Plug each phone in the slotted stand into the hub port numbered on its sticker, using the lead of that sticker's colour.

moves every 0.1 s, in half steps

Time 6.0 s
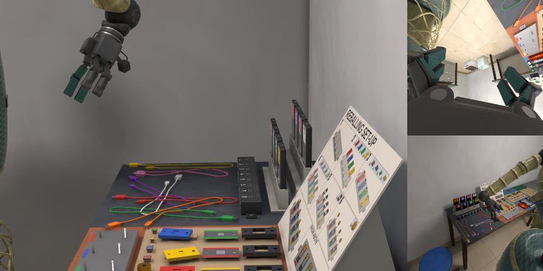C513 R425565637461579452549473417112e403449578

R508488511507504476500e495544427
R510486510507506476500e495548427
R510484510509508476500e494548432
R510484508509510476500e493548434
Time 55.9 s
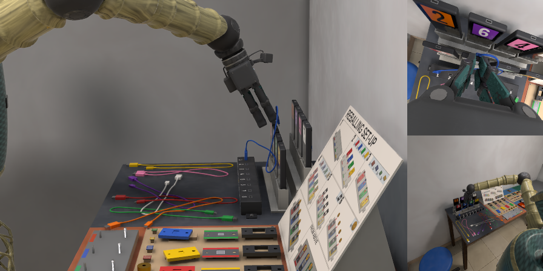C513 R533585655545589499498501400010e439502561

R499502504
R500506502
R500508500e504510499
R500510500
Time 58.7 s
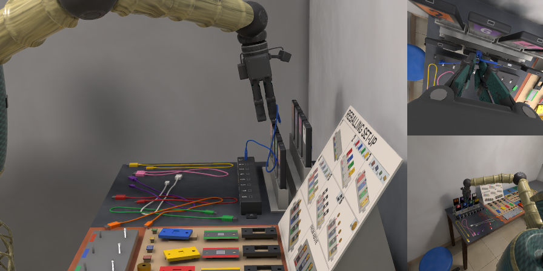C513 R534582655515599500498501400010e444503568

R500496502500500512500
hold
R498500500
hold
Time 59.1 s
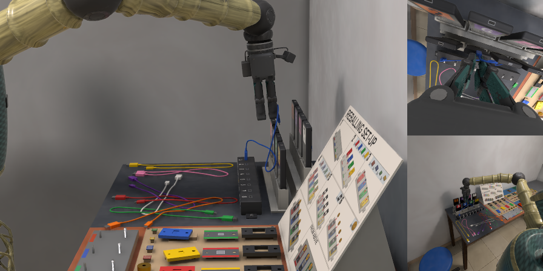C513 R534582655510599501497501400010e446503569

hold
hold
R500498502500500510500
R500498500500500520500
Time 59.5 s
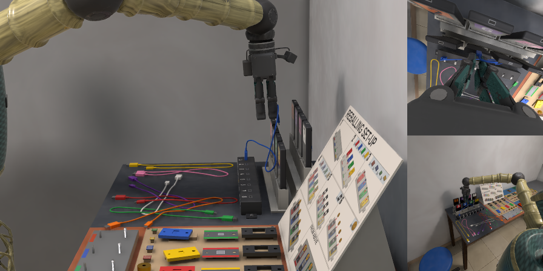C513 R534582655505600501497501400010e446503570

R502498502499500527500
R502498500499500527500
R502498500499500525500
R500500500500500518500
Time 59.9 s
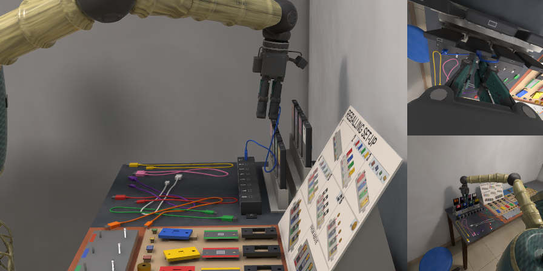C513 R535582655486599501497501400010e451505577

R500498502500498510500
hold
hold
hold
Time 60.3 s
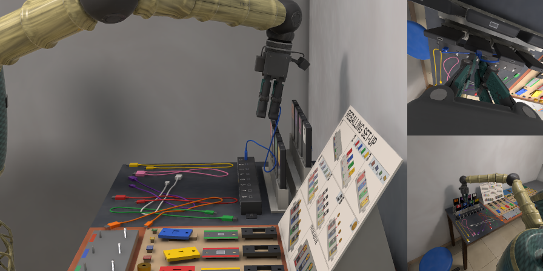C513 R535581655483599501498501400010e452505579

R500502500
R498506500
R498508502
R498506502
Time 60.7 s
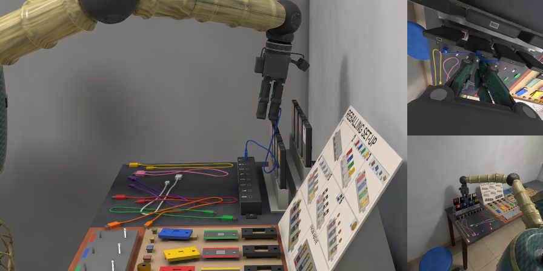C513 R535582655484599501498501400010e452505579

R498510502e504512499
R500500502
hold
hold
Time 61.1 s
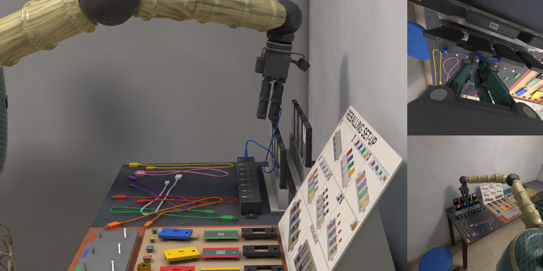C513 R535582655483599501498501400010e452506579

hold
hold
hold
R498498500e498492500
R498496500
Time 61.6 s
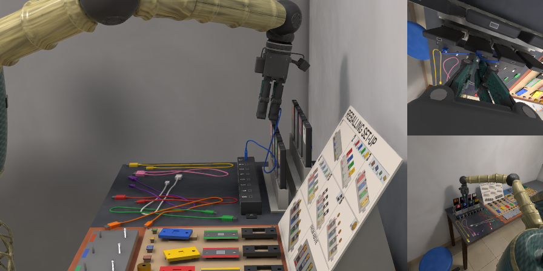C513 R535582655483599501498501400010e452506579

R496496501
hold
R498500500
R498500500
hold
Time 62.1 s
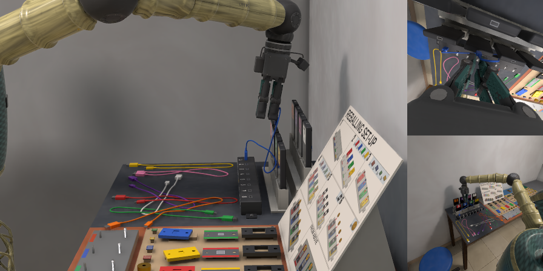C513 R535582655484599501498501400010e452505579

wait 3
R498500500
hold
hold
R498502500
R498506500
R498510500
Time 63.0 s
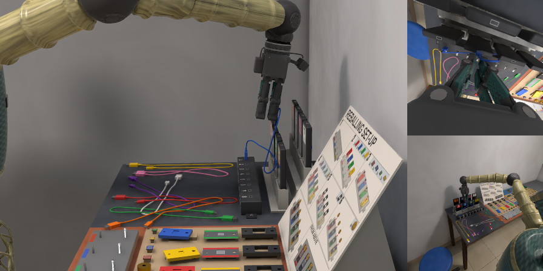C513 R535582655484599501498501400010e452505578

R498512500
R498512500
R500500500
hold
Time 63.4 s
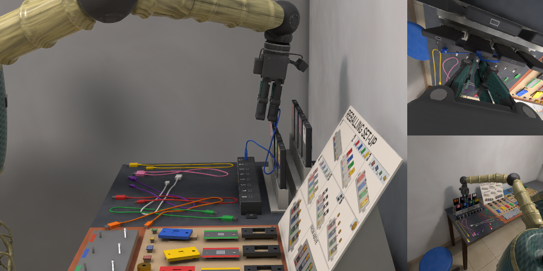C513 R534583655484599501498501400010e452505578

hold
hold
R498500502
hold
hold
